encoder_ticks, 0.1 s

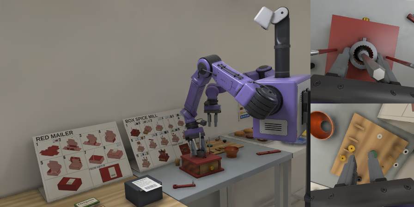R joints 113 52 59 103 84 85 -85, 502 -222 162, -3 12 -99, 97 25 0, 26. L joints 127 -12 21 90 9 -73 25, 428 91 94, -37 18 -91, 45 89 0, 51. Torso joints 828. Base. Camera -265 1341 568, 60 -79 -15, -80 -60 -7
3338,2637,2718,3215,2999,3014,1076,26,3495,1908,2281,3071,2147,1222,2333,51,828,0,0,2048

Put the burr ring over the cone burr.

3339,2638,2718,3215,2999,3014,1076,26,3491,1907,2280,3068,2146,1224,2332,41,828,0,0,2048
